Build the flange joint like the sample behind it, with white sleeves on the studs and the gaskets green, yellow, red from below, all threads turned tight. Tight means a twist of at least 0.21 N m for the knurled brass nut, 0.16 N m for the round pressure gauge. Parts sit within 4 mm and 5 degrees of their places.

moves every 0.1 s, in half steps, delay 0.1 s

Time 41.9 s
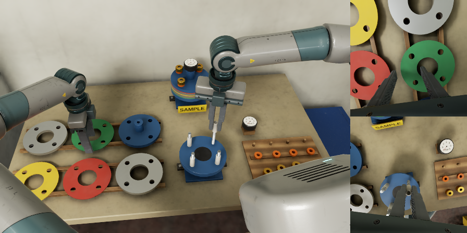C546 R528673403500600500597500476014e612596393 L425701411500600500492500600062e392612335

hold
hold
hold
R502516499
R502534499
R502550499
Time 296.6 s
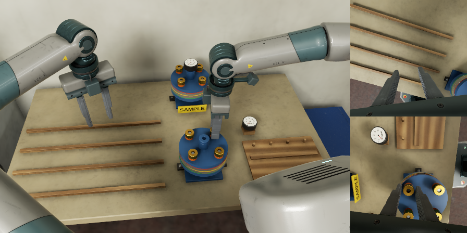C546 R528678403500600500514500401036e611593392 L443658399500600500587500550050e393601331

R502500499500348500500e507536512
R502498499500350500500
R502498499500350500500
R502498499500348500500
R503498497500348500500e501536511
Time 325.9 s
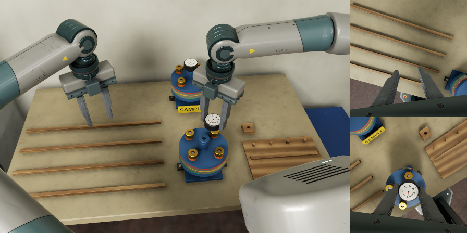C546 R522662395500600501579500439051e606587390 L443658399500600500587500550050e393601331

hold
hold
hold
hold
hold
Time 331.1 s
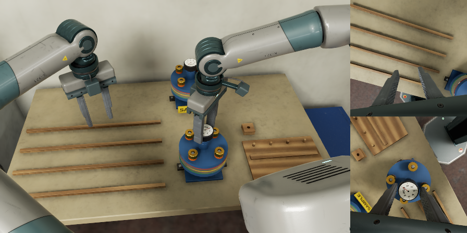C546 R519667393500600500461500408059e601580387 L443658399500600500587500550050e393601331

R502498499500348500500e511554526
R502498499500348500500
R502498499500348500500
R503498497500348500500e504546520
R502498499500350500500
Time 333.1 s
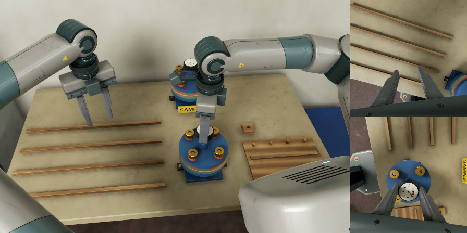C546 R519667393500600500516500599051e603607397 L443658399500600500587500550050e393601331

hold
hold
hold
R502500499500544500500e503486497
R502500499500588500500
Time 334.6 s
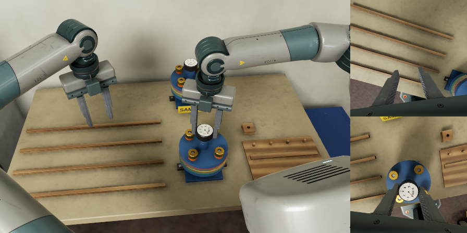C546 R519667393500600500589500454051e604593393 L443658399500600500587500550050e393601331

R499500496500650500500
R499500498500650500500
R499500498500650500500e489456480
R499500498500650500500
R499500498500650500500
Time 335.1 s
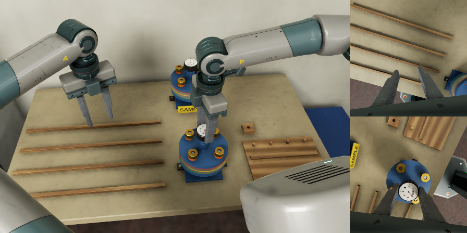C546 R519667393500600500511500401051e603584389 L443658399500600500587500550050e393601331

R499500498500650500500e485450474
R499500498500650500500
R499500498500652500500
R498500499500652500500
R498500499500652500500e473446465
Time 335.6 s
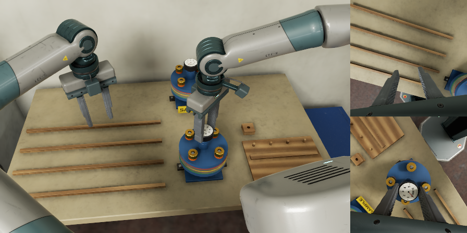C546 R519667392500600500423500437051e600574384 L443658399500600500587500550050e393601331

R500500500500650500500
R500500500500650500500
R500500500500650500500
R500500500502650501500
R500500500502650501500e455444449
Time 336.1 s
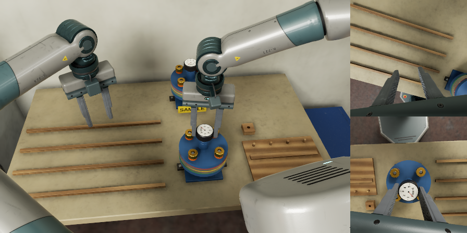C546 R519667392500600500404500529051e595564376 L443658399500600500586500550050e393601331

R500500500502648501500
R502500501500630500500
R502500501500598500510
R502500499500524500508
R502498499502450501500
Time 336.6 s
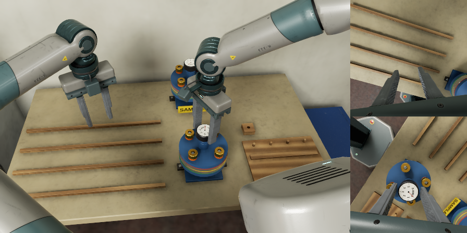C546 R519667393500600500451500587060e588556368 L443658399500600500587500550050e393601331

R503498497502392501500
R502498499502364501500
R502498499500352500500
R502498499500350500500e534562554
R502498499500350500500
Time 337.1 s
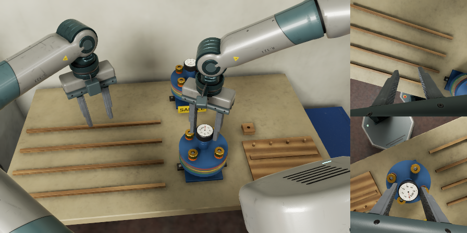C546 R519667392500600500403500525059e595564376 L443658399500600500587500550050e393601331

R502498499502350501500
R502498499502348501500
R502498499500348500500e523562541
R502500499500348500500
R502500499500348500500
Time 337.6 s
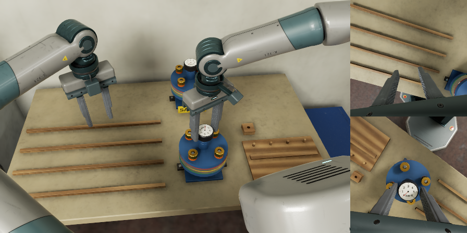C546 R519667392500600500427500432059e600575384 L443658399500600500587500550050e393601331

R502500499500348500500e513556531
R502498499500348500500
R502498499500350500500
R502498499500350500500
R502498499500350500500e505552525
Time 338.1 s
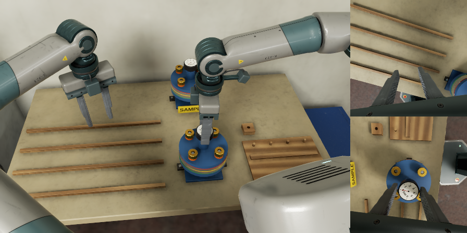C546 R519667393500600500517500401059e603586390 L443658399500600500587500550050e393601331

R502498499500348500500
R501498498500348500500
R501500496500348500500e500546519
R502500499500348500500
R502500499500348500500
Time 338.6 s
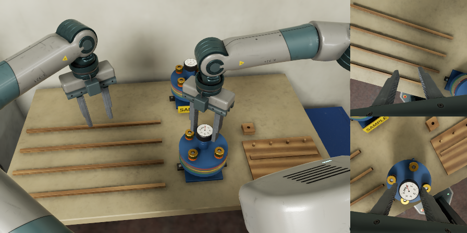C546 R519667393500600500592500460059e604594393 L443658399500600500587500550050e393601331

R502498499500348500500e500542515
R502498499500348500500
R502498499500348500500
R503498497500348500500e496538511
R502498499500350500500
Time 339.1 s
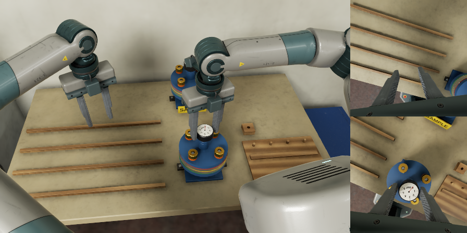C546 R519667393500600500583500556059e604602396 L443658399500600500587500550050e393601331

R502498499502352501500
R502498499502370501500
R503500497502394501485
R502500499500428500500
R503500497500458500500e498506501
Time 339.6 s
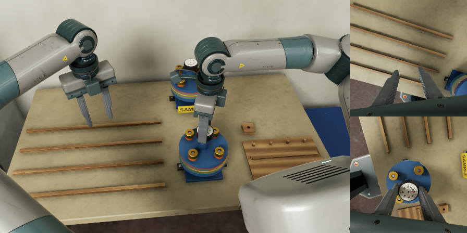C546 R519667393500600500517500599051e603608397 L443658399500600500586500550050e393601331

R502500499500480500500
hold
R502500499500496500490
hold
hold
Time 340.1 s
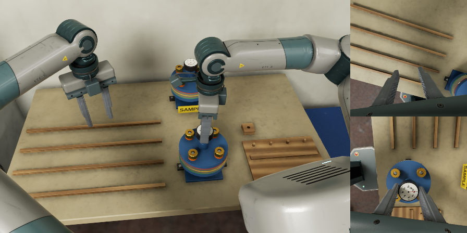C546 R519667393500600500508500600051e603607397 L443658399500600500587500550050e393601331

hold
R502500499500546500500
R502500499500590500500
R502500499500628500500
R503500497500644500500e500468492
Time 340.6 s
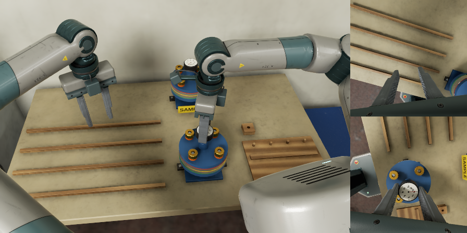C546 R519667393500600500540500592050e604606397 L443658399500600500587500550050e393601331

R503500497500650500500
R503500497500652500500
R503500497500652500500e499464489
R501500496500652500500
R501500496500652500500
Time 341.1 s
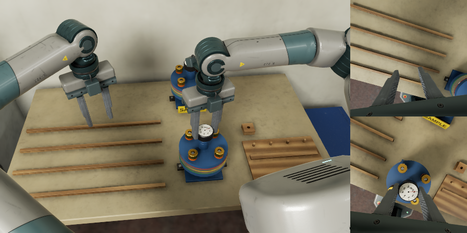C546 R519667393500600501599500517050e604598395 L443658399500600500587500550050e393601331

R501500496500654500500e496462486
R501500496500654500500
R501500496499654502500
R499500496499652502500e495458484
R499500496499652502500
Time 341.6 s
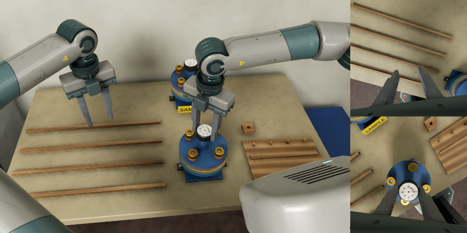C546 R519667393500600501567500426050e604591392 L443658399500600500587500550050e393601331

R499500498499652502500
R499500498499652502500e489456480
R499500498499652502500
R499500498499652502500
R499500498499652502500e484450472
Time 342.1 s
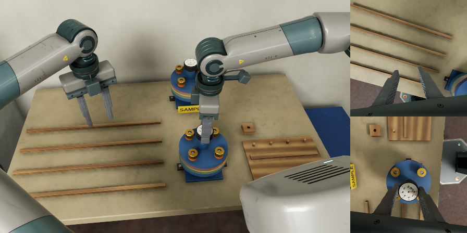C546 R519667392500600500475500403050e602582388 L443658399500600500587500550050e393601331

R498500499499654502500
R498500499499654502500
R498500499502654501500
R500500500502652501500
R500500500502652501500e470444461
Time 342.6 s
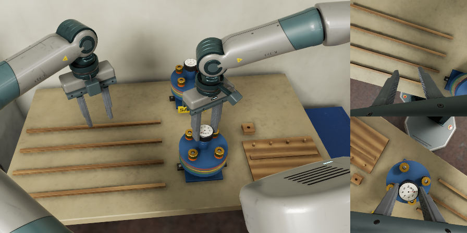C546 R519667392500600500405500469050e598571382 L443658399500600500587500550050e393601331

R500500500502652501500
R500500500502652501500
R500500500500652500500
R502500501500650500500e453444448
R502500501500632500500
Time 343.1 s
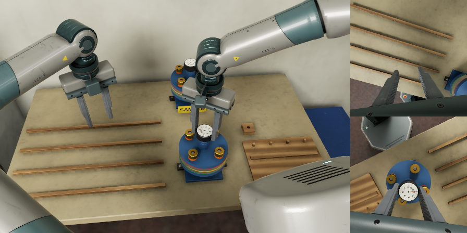C546 R519667392500600500422500563050e592560373 L443658399500600500586500550050e393601331

R502500501502598501510
R502500501502524501508
R502500499500450500500
R502498499500392500500
R504498499500364500500
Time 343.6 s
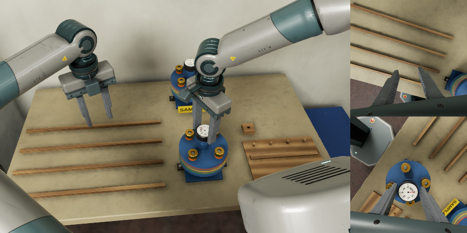C546 R519668392500600500432500574059e591559371 L443658399500600500586500550050e393601331

R502498499502354501500
R502498499502350501500
R501498498502350501500
R502498499500348500500
R502498499500348500500e523562541
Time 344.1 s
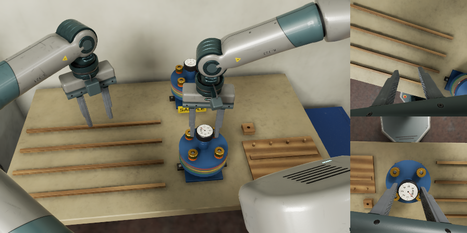C546 R519667392500600500401500485059e598570381 L443658399500600500586500550050e393601331

R502498499500348500500
R502498499500350500500
R502498499500350500500e515556534
R502500499500350500500
R502500499500348500500
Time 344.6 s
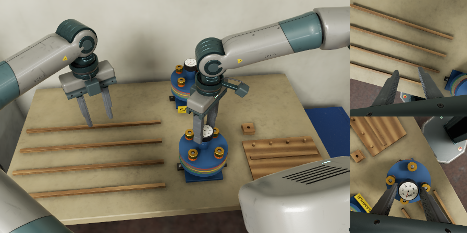C546 R519667393500600500458500409059e601580387 L443658399500600500587500550050e393601331

R503500497500348500500e509552526
R502498499500348500500
R502498499500348500500
R502498499500348500500
R502498499500348500500e504548520
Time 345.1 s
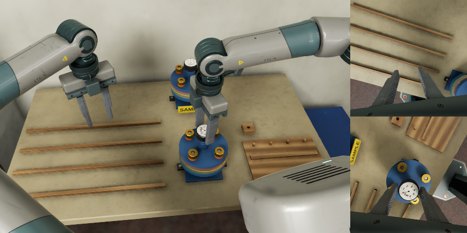C546 R519667393500600500554500416059e603590392 L443658399500600500587500550050e393601331

R502500499500348500500
R503500497500348500500
R503500497500350500500e500542515
R503498497500350500500
R502498499500350500500
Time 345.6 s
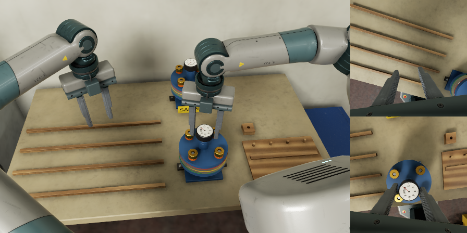C546 R519667393500600500600500499059e604598395 L443658399500600500586500550050e393601331

R501498498500348500500e494540513
R502498499500348500500
R502498499500348500500
R502498499500352500500e497534510
R502500499500370500500
